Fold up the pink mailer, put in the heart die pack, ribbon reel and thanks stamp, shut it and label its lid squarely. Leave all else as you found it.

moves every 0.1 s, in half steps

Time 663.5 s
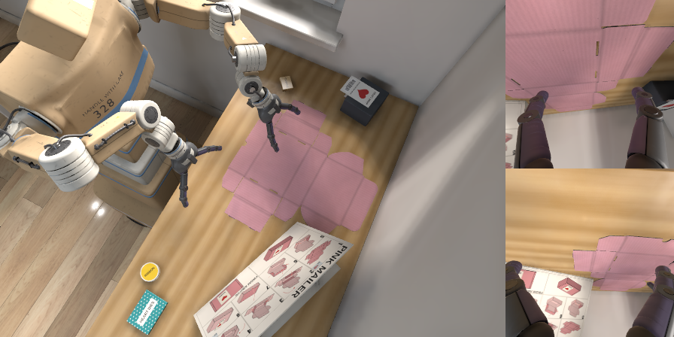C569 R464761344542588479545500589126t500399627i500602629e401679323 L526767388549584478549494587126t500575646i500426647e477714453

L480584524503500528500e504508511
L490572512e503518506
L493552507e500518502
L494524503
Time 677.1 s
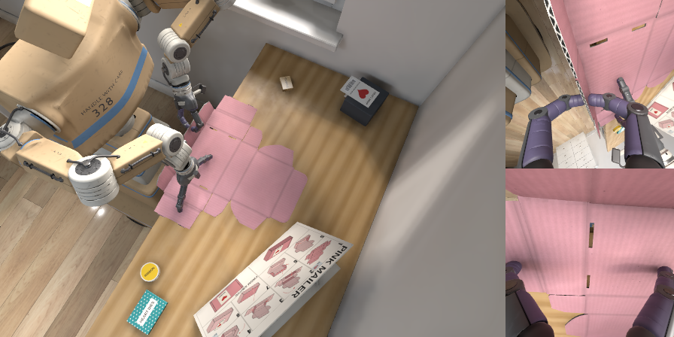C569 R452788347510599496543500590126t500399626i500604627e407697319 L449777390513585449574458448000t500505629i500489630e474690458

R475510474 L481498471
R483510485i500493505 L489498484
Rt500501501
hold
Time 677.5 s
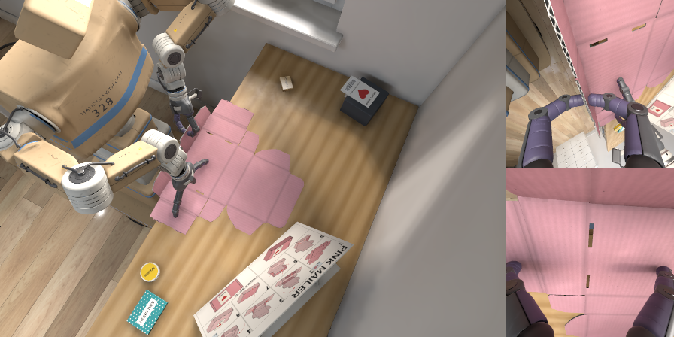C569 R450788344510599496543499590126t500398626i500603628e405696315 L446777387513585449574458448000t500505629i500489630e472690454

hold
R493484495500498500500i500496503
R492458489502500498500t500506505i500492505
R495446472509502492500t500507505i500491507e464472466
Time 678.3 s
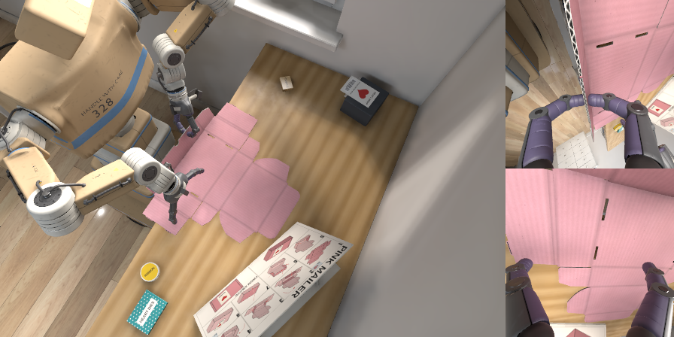C569 R449777335518598508544484588126t500409635i500588638e390692300 L446777387513585449574458448000t500504629i500490630e472690453

R499462445525504483500t500503502i500495503
R499462445525504483500t500504503i500497503
R499462447524504484500t500510507i500499502
R501464449524504484500t500510507i500497502
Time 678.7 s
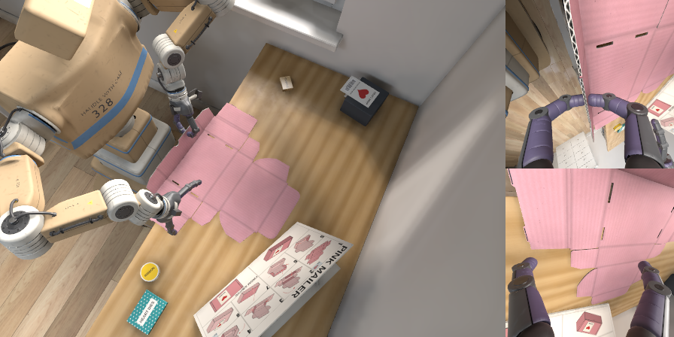C569 R450769323530592525544463582126t500413638i500583641e375695289 L446777386513585449574458448000t500504629i500490630e472690454

R503466451524504484500t500511506i500489505 L500494502
R508472456524504486500t500509504i500494503 L502476502503500506500
R516478465522504488500t500508502i500491503 L506454499506500511500e498470533
R522488474521504492500t500506501i500491502 L508442499506500513500
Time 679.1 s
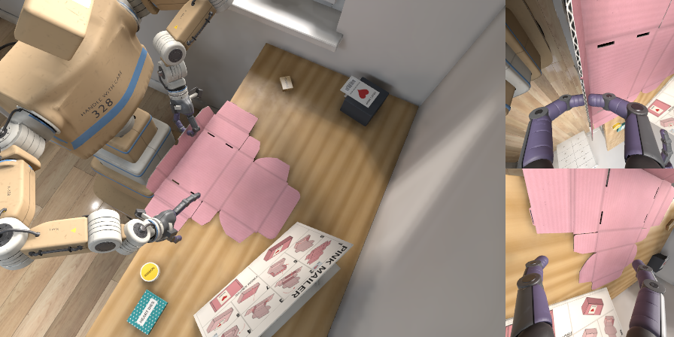C569 R452762313541582541541444572126t500428646i500574646e367699285 L447773386509587451576462447000t500504629i500490630e472687457

R527496479523504494500t500504500i500491501 L510440498506500513500
R534502488523502494500t500503500 L510440496507500515500
R539506491521502494500t500508500i500491500 L511440494509500515500
R542508495522502496500t500510500i500495500 L513440494509500515500
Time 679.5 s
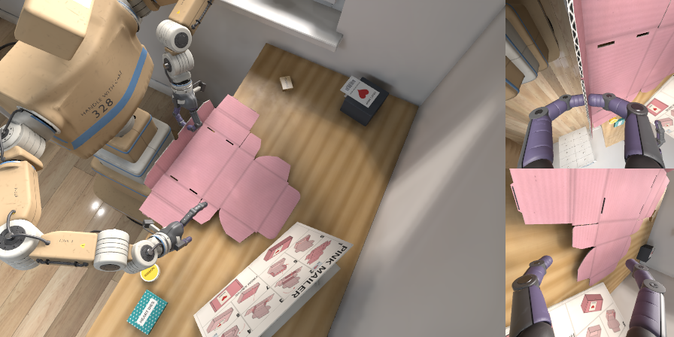C569 R459762309544573552540432561112t500435646i500564647e371704285 L449761385500590456579473445000t500504629i500490630e471681463

R542508495522502496500t500509500i500491500 L513446496506500513500
R542508497520502497500t500506500i500495500 L508466499503500508500
R542508495522502496500t500505500i500491500
R542508495522502496500t500506500i500495500 L498496502
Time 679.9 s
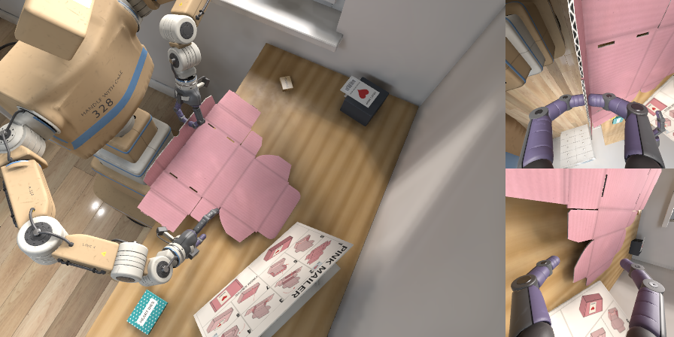C569 R469764308546563563539422549093t500445646i500555647e381709289 L451754384495591459581479445000t500504629i500490630e470679465

R540512499522502496500t500506500i500491500
R539522513520500497500t500507500i500490500
R538530532518500497500t500507500i500491500
R535534551516500497500t500506500i500495500
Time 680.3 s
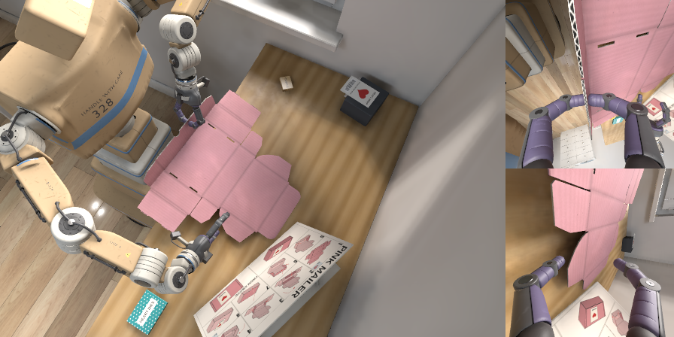C569 R477769310547552571537415537074t500454646i500544647e393718296 L451754384495591459581479445000t500504629i500490630e470679465

R536532565512500498500t500506500i500495500
R535520571508502499500t500499500i500491500
R535506573t500499500i500498500
R535500571t500504499i500495499
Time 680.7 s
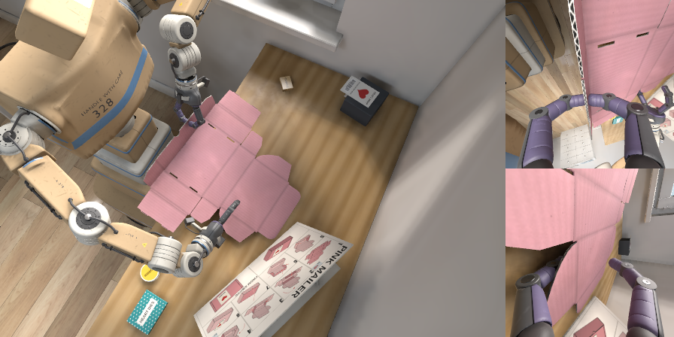C569 R485774324548547574537412531065t500456646i500538647e398724302 L451754384495591459581479445000t500504629i500490630e470679465

R533500569t500504500i500502500 L497502505
R520498547 L491524506495500495500
L485550509492500487500
R496496503500500500500 L481562509491500483500
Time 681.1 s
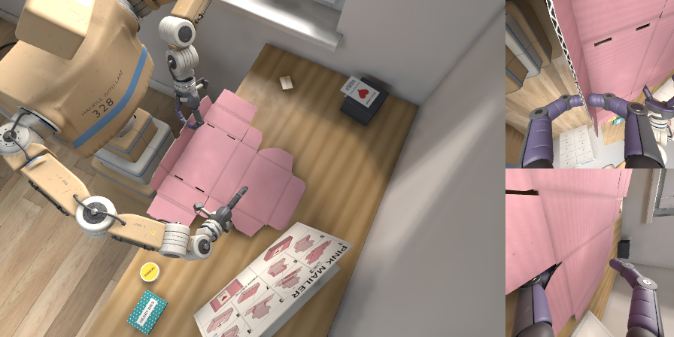C569 R490774333548547574537413532062t500460646i500539647e401725305 L450759385499590456580474445000t500505629i500489630e471681464

L481562509493502483500e505522471
R496496503 L485556509493502485500
L489548508494500487500t500492495i500514491
L491544508494500489500
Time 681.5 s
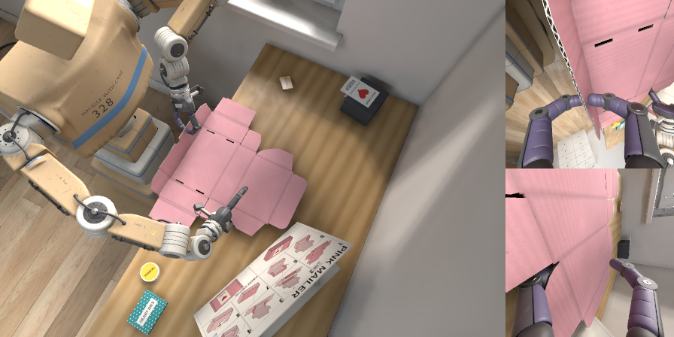C569 R490774333548547574537413531063t500460646i500539647e401725305 L447771386508587452576463447000t500505629i500489630e472686457

Rt500500499 L493538505494500489500t500494496i500511493
L493524505t500498499i500504498
Lt500501500i500499500
Lt500503500i500497500
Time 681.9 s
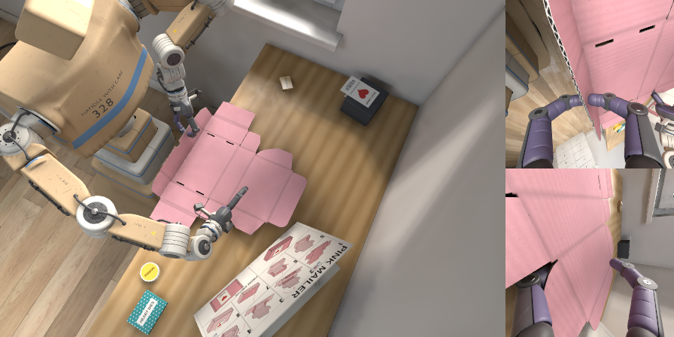C569 R490774332548547574537413531063t500460646i500539647e401725305 L446777387513585449574458448000t500505629i500489631e472689453

Lt500505500i500495500
Lt500516502i500489500
Rt500500501 Lt500513502i500492500
Lt500508500i500497499
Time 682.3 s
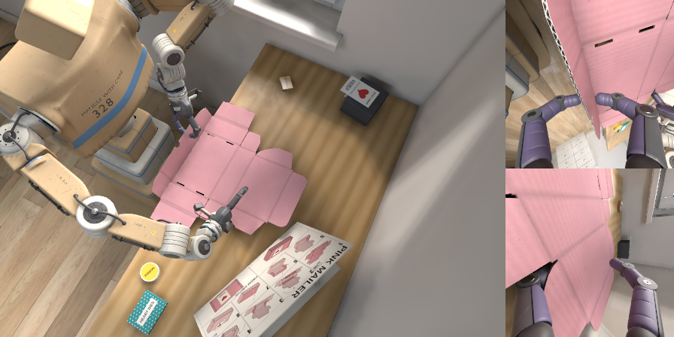C569 R490774332548547574537413531063t500460646i500539647e401725305 L446777387513585449574458448022t500519631i500480631e472689453

hold
Li500501500
hold
Rt500501500
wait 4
R493496505 L501500504
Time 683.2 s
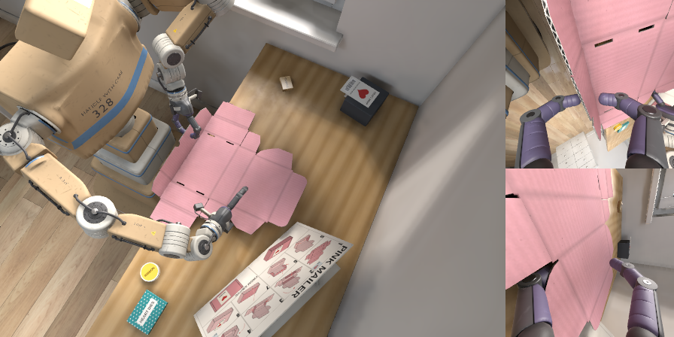C569 R490774332548547574537413531062t500460646i500539647e401725305 L446777387513585449574458448024t500521630i500480631e472689453

Rt500500499
hold
hold
Lt500504502i500496502
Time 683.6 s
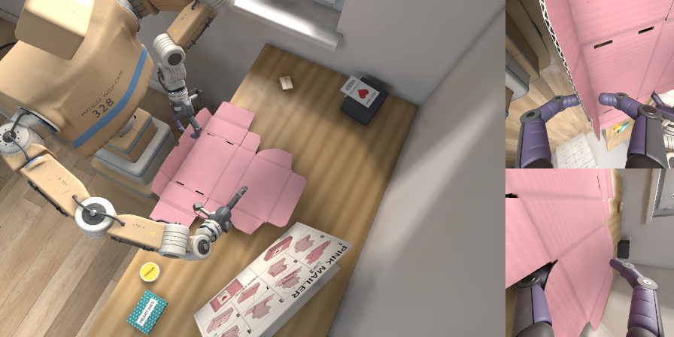C569 R490774333548547574537413531063t500460645i500539647e401725305 L447777387513585449574458448024t500521630i500480631e472690454

Lt500522510i500478511
Lt500551509i500447511
Rt500500501 Lt500563498i500430498
Lt500553487i500441486
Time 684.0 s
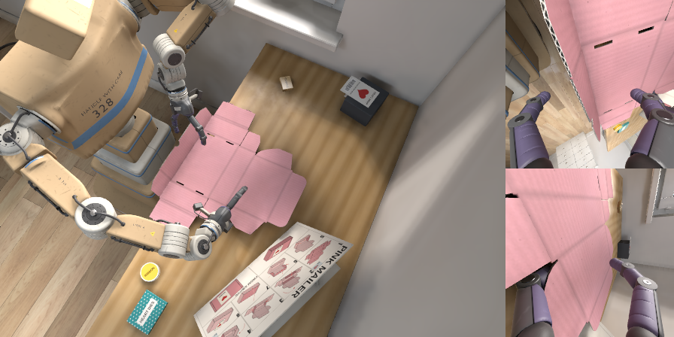C569 R490774333548547574537413531063t500460646i500539647e401725305 L447777387513585449574458448126t500580638i500418641e472690454

hold
Lt500514492
hold
hold
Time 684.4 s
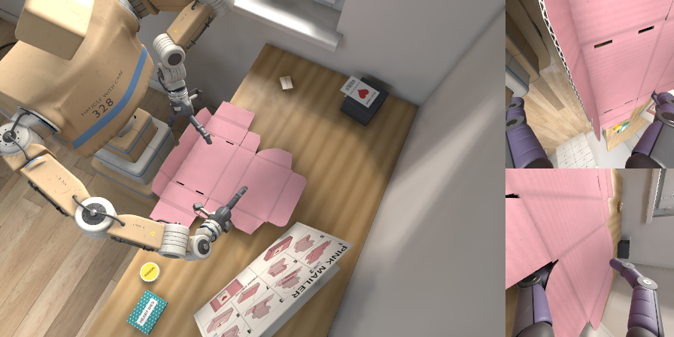C569 R490774333548547574537413531063t500460646i500539647e401725305 L447777387513585449574458448126t500601627i500398629e472690454

L505454507
L512416512500494502500
L517418513501478506500
L517446507502460512500e476454512
